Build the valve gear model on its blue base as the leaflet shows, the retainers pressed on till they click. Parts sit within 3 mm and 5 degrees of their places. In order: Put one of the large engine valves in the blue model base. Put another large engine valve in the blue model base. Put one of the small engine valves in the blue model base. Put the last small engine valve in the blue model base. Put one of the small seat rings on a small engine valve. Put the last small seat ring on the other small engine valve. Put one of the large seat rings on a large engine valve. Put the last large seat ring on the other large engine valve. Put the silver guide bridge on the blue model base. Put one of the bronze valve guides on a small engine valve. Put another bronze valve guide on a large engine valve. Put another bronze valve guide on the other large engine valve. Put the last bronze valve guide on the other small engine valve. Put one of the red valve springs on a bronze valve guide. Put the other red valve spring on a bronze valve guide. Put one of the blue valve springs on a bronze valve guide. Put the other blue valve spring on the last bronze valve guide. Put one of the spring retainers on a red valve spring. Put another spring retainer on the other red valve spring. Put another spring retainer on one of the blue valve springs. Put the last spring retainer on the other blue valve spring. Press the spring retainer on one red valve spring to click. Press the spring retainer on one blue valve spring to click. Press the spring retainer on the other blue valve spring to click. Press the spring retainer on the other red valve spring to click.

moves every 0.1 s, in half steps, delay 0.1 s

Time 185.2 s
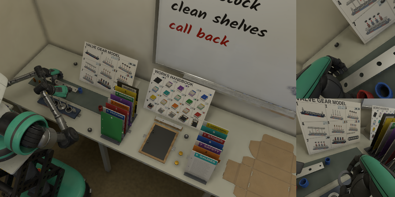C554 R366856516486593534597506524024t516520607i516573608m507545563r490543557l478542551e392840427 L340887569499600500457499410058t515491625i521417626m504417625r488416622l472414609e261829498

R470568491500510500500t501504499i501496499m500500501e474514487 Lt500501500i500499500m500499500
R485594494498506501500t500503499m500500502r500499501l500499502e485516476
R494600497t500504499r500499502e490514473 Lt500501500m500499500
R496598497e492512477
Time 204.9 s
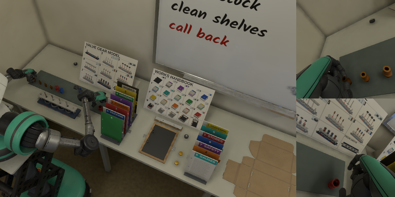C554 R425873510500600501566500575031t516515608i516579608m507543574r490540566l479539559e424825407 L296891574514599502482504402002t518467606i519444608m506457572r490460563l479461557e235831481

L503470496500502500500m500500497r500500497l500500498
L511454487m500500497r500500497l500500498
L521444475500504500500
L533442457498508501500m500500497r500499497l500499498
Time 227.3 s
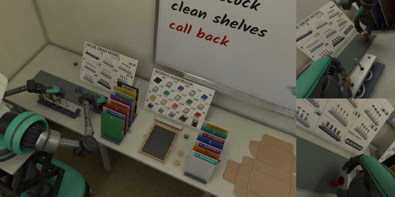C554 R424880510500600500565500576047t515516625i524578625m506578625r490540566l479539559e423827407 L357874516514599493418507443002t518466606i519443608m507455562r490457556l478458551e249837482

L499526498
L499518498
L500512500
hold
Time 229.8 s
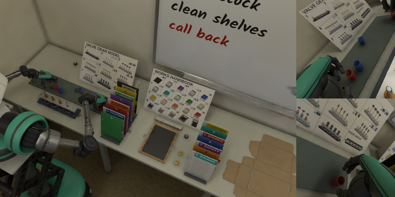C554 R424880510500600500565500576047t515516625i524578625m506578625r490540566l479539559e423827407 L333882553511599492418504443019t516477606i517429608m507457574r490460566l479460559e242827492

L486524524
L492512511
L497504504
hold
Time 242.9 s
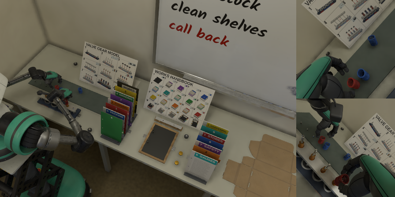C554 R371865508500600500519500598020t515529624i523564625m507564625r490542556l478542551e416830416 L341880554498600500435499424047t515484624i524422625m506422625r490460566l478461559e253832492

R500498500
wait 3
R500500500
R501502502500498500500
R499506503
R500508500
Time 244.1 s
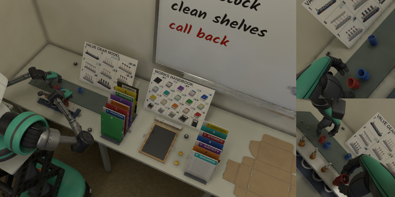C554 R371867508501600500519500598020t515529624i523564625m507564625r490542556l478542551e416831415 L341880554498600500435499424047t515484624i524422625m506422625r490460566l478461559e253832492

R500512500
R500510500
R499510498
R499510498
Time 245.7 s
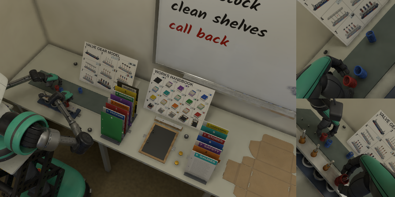C554 R371871508500600500519500598023t515527625i524565625m506565626r490543556l478542551e415831414 L341886554499600501435500424035t515478624i524428625m506429625r490460566l478461559e253833491

R508430511500496500500t500490500i500511500m500511500r500498503l501498503e512478523 Lt500496500i500505500m500505500
R519446526500492500500t500491500m500511500r500497505l501498506 Lt500495500i500505500m500505500
R532472542498486501500r500498506l500499503 Lt500495500i500505500m500505500
R541512555498482501500 Lt500495500i500505500m500505500
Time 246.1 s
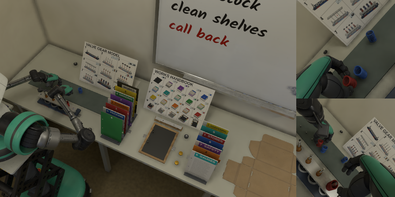C554 R373858511501600501515499599041t515519625i524575625m506575626r490541559l479540554e418827419 L341886555499600501435500424024t515474625i524435625m506435625r490460566l478461559e254833491

R548544563500478500500l501499503 L500500500t500498500i500501500m500501500
R548558563501478502500i499501500r500500502l501498503 Lt500494498i499502499m500502499r500500499l501499499
R544556556501482502500r500500502 Lt501490497i499503499m500503498r500500497l501500497
R532542542503488501500r500500502l500500502
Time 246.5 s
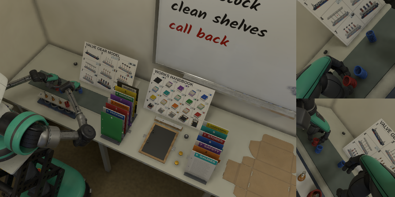C554 R383865524500600499500501600046t515516625i524577625m506578626r490540563l479539557e419825423 L341886555499600501435500424021t515473625i524436626m506437626r490460566l479461559e254833491

R519528526502492499500r500500502 Lt501490498i500505499m500505498r500500497l501500497
R509514513502496499500 Lt500491498i499506498r500500497l501499497
hold
Lr500500497l500500498
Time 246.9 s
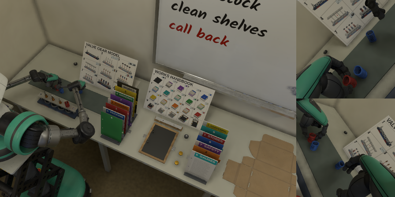C554 R388872530500600499494501600047t515516625i523578625m506578626r490540566l479539559e417824426 L341886554499600501435500424020t515471624i524437626m506437625r490460562l479461556e254833491

Lr500500497l500500498
hold
hold
R498504508 L498488496r500499498l500499499
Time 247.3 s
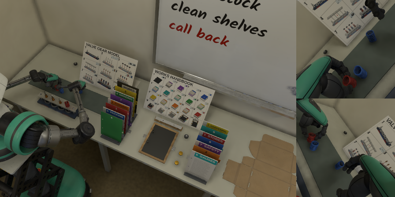C554 R388872530500600500494500600047t515516625i523578625m506578626r490540566l479539559e417824426 L341886554499600501435500424019t515472624i523437625m506437625r490460559l479460553e254833491

R495510521 L495472491
R492516541500498500500 L491450480
R488522554 L489432467499500498500
R485524560 L483420457i500505499r499499499l500499499
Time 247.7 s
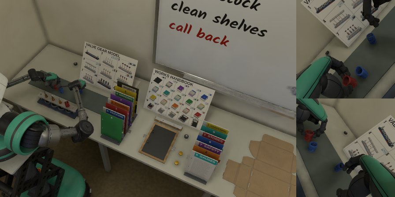C554 R387874535500600500493500600047t515516625i523578625m506578626r490540566l479539559e414824430 L340880552499600501435500424020t515472624i523437625m506437625r490460557l479459552e251832491

R487526560 L479412450
R491518546 L479408445e463476507
R495512528 L480410443r500498499e466474509
R498506513 L480420443
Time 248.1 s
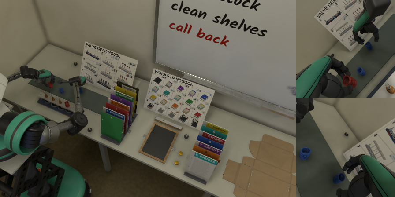C554 R385880547499600499493501600047t515516625i523578625m506578626r490540566l479539559e406822441 L336862542500600502435501424019t515472624i524437625m506437625r490459556l478458551e243828491

L479438445
R500498500 L482478451
L485518460
L491554475
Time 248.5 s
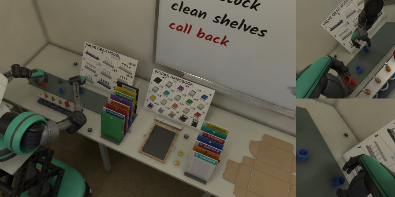C554 R385880548500600500493500600047t515516625i523578625m506578626r490540566l479539559e404822442 L332850531500600502435501424019t515472624i524437625m506437625r490457556l478458551e236825490

L496570489
L498560496498500501500
L499538498
L499520498
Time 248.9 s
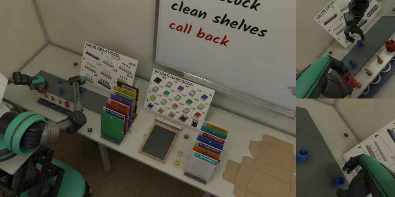C554 R385880549500600500493500600047t515516625i523578625m506578626r490540566l479539559e404822442 L330862527499600501435500424019t515472624i524437625m506437625r490457556l478458551e233826486

hold
hold
Lt502491498
hold
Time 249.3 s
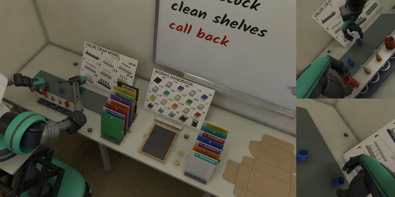C554 R385880548500600500493500600047t515516625i523578625m506578626r490540566l479539559e404822442 L330865527499600500435500424019t515472624i524437625m506437625r490457556l478458551e233827485

L501500502
L501502502501500497500
L501504502
L500508500
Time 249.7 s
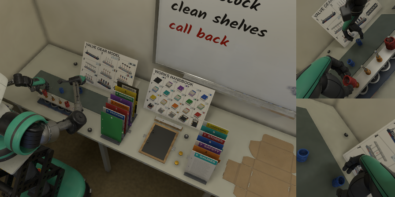C554 R385880549500600500493500600047t515516625i523578625m506578626r490540566l479539559e404822442 L331865528500600501435501424019t516472624i524437625m506437625r490457556l478458551e233827485

L500512500
L500512500
L500510500
L499510498
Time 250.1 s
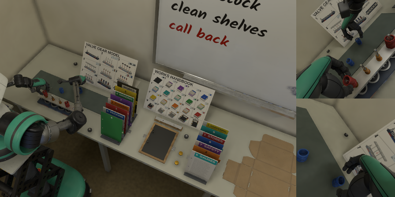C554 R385880549500600500493500600047t515516625i523578625m506578626r490540566l479539559e404822442 L331868528500600501435501424019t516472624i524437625m506437625r490457556l478458551e233827484

L499510498
L500510500
L500512500
L500512500t500490498
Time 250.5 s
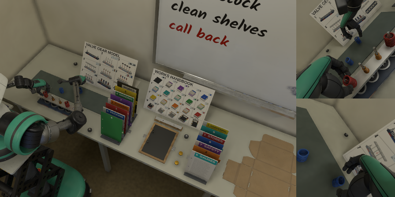C554 R385880548500600500493500600047t515516625i523578625m506578626r490540566l479539559e404822442 L330870528500600501435501424019t516472624i524437625m506437625r490457556l478458551e233828483

L500510500
hold
hold
R501510502t500502500i500499500m501498500 L499500498t500492498m500504499
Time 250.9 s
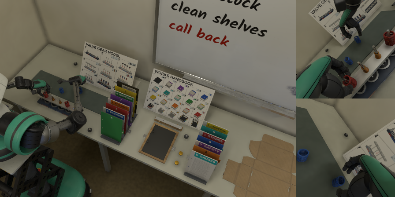C554 R385880548500600500493500600047t515516625i523578625m506578626r490540566l479539559e404822442 L330872528501600501435501424019t516471625i524437625m506437625r490457556l478458551e233828483

R502522504t500505500i500496500m501495500 Lt500496499i499502499m500502499
R501526502t500505500m500495500 L500500500t500501500i500499500m500500499
R500524500t500505500i500496500m500494500 L500498500t500501500m500499500
R500516500t500505500i500496500m500494500 L500488500t500502500i500498500m500498500
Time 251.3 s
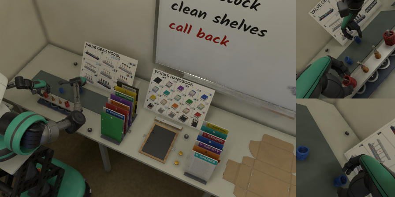C554 R385885549500600500493500600039t515520625i523574625m506573626r490540566l479539559e403823443 L330872528500600501435501424021t516473625i524436625m506437625r490457556l478458551e233828483

R500510500t500504500i500496500m500494500 L501476502t500502500i500498500m500497500
Rt500505500i500496500m500494500 L500460504500502500500t500504500i500496500m500496500
Rt500505500i500496500m500494500 L500448509500504500500t500508500i500491500m500491500r500502504l500500503
Rt500505500i500496500m500494500 L501452518500510500500t500510500i500488500m500489500r500501504l500501503
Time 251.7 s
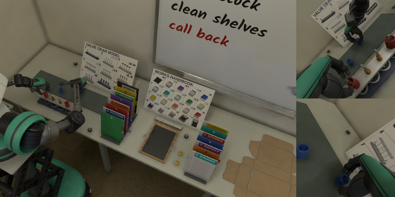C554 R385887549500600500493500600027t515525625i523570625m506566626r490540566l479539559e402823443 L330865528501600501434501425028t516476625i524433626m506433625r490457556l478458551e233827484

Rt500505500i500496500m500494500 L502468529499514503500m500491500r500502507l501502506
Rt500500499i500496500m500499499 L503500539499518503500t499504500l500501503
Ri500496500m500500499 L504528545500522500500i499499500r500500504l500500503
Rt500500499i500496500 L503546544500522500500r500500502l500500502
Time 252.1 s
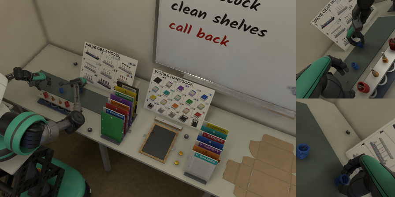C554 R385887549500600500493500600023t515526625i523565625m507564626r490540566l479539559e402823443 L331862535499600500426500433047t515484625i524422626m506423625r490460563l478460556e234824489

Rt500502500i501500500m500499500 L502548538500520500500r500500502
Rt500507499i500499500m500496499r500500499l500500499 L501540527500514500500
Rt501511498i500498499m500495498r500500497l501500497 L501526518502508499500r500500502l500500501
Rt501509498 L502512508
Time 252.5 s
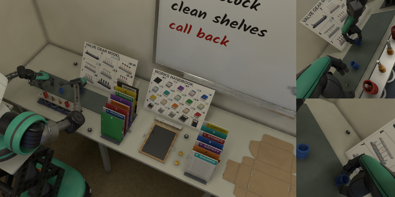C554 R385887549500600500493500600022t515527624i524564626m507563626r490540566l479539559e402823443 L331871542499600500418499443047t515485625i523422626m506423625r490459565l478460558e237825491

Rt500507499i499497499r500500497
Rr500500497l500500498 Ll501501501
Rl500500498 L499500498
R499496498m499496499r500501497
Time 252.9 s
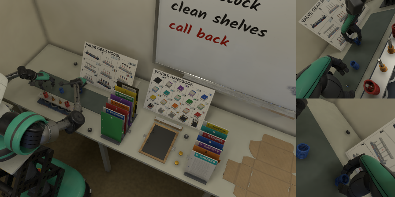C554 R385887549500600500493500600021t515528625i523564625m507563625r490540562l479539556e402823443 L332872543499600501417500444047t515485625i523422626m506423625r490459566l479461559e237825491

R497488495l500501498
R493478490
R485460481e525498484
R476446468r499501499l500501499e532498476
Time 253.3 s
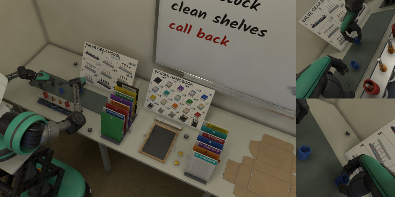C554 R384883548500600500493500600021t516528625i523564625m506563625r490541559l479540554e403824442 L332872543499600501417500444047t515485625i523422626m506423625r490459566l479461560e237825491

R466434455
R458426443t500508498i500496499
R453422439t500509498r500501499
R452422437m500495498r500501498l500501499
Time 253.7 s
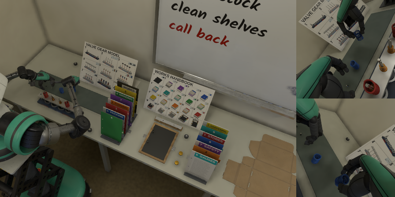C554 R376869537500600501493499600020t516528625i524564625m506563626r490542559l478541553e410824436 L332872543499600501417500444047t515485625i523422626m506423625r490459566l479461560e237825491

R452422437498500501500l500501498
R452426437i499496499r500501498
R454440441498500501500t499509498
R458460443e508498493
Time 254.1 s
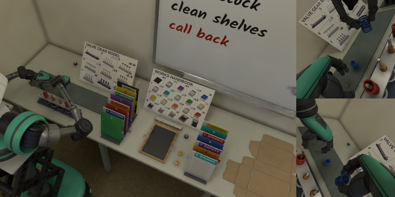C554 R366853524500600501493499600020t516528625i524564625m506563625r490543556l478542551e414824431 L332872543499600501417500444047t515485625i523422626m506423625r490459566l479461560e237825491

R463494454
R472528465
R483556477t500507498
R492566489t500506498i500497499m501496499r500500501l501500501
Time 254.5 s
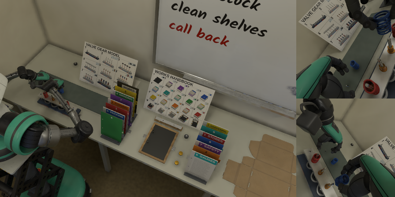C554 R358854515499600501493499600020t515528625i523564625m506563625r490543556l478542551e414825428 L332872543499600501417500444047t515485625i523422626m506423625r490459566l479461560e237825491

R495554496l501499501
R500536500r500499502l501499502
R500518500
hold
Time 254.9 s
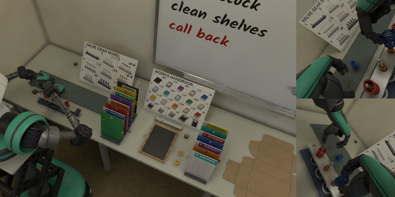C554 R358865515499600500493500600021t515527624i524563625m507563626r490542558l479541552e413829425 L332872543499600501417500444047t515485625i523422626m506423625r490459566l479461560e237825491

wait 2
R500500500
hold
R500506500
R500510500
R500510500
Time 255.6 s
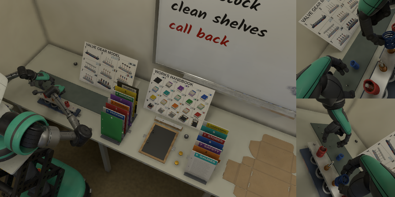C554 R358866515499600500493500600021t515527624i524563625m507563626r490542558l479541553e413829424 L332872543499600501417500444047t515485625i523422626m506423625r490459566l479461560e237825491

R498510501
R498510501
R500510500
R502512499
